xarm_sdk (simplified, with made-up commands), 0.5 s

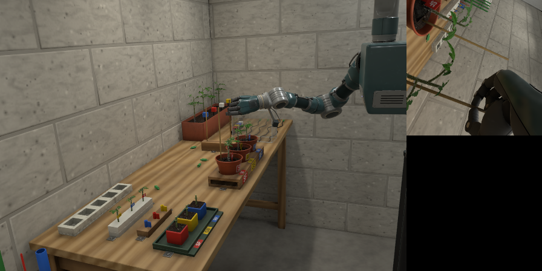R 614 -78 247, 96 -17 -23, 20 97 10, 0, tips 18 37 106, 19 52 108, 7 45 63, -10 42 56, -22 42 51. Base. Camera 216 1255 549, 34 -90 -27, -94 -34 -6
arm.set_servo_cartesian([613.7, -77.6, 247.2, 156.7, 75.2, 145.6])
arm.set_gripper_position(0)
arm.move_thumb(17.9, 36.9, 105.7)
arm.move_index(19.5, 52.1, 107.8)
arm.move_middle(6.6, 44.8, 63.2)
arm.move_ring(-10.0, 42.1, 56.0)
arm.move_little(-21.9, 42.0, 50.6)
base.move(0.0, 0.0, 0.0)

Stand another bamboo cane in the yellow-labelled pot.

arm.set_servo_cartesian([613.6, -78.6, 234.6, 157.1, 75.3, 145.9])
arm.move_thumb(18.0, 38.5, 105.5)
arm.move_index(19.8, 49.6, 106.2)
arm.move_ring(-10.0, 43.1, 56.0)
arm.move_little(-21.5, 42.0, 50.4)
base.move(0.0, 0.1, 0.0)
